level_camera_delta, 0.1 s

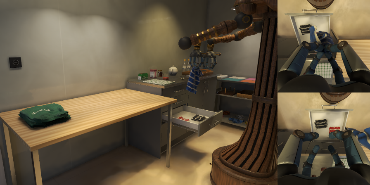R 773 210 2168, 0 100 0, -100 0 -2, 54, tips 0 -37 179, 37 0 179, 0 37 179, -37 0 179. L 584 195 2016, 0 100 1, 1 1 -100, 8, tips 0 16 174, 15 1 173, 0 -12 172, -15 0 173. Base. Camera 1319, 0 22 98, 100 0 0

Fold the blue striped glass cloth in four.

R500500499500500500500t500500501i500500501m500500500r500500500 L500500499500500500492t500479486i469499477m500529478r531500478 B499561500
